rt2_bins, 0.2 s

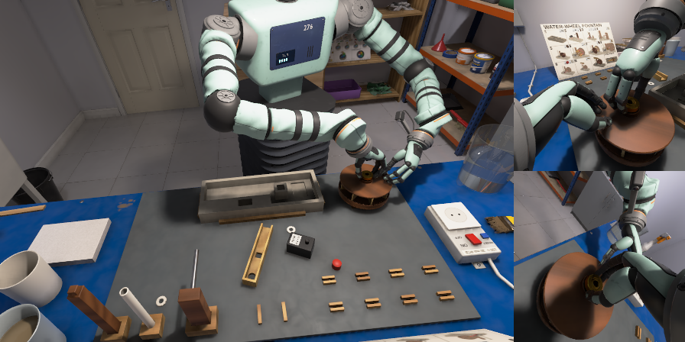R 462 23 100, 0 -2 -100, 24 97 -2, 27, tips 12 21 104, 18 61 105, 3 59 104. L 486 73 96, -27 -62 -74, -88 46 -7, 16, tips 13 -25 105, 18 -54 106, 3 -54 105. Base. Camera 887 -469 650, -71 27 -66, 41 91 -7

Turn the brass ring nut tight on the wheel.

0 128 128 128 129 127 50 217 128 128 128 128 127 127 128 128 128 128 128 128 128 128 128 199 128 128 128 128 128 128 128 128 128 128 128 128
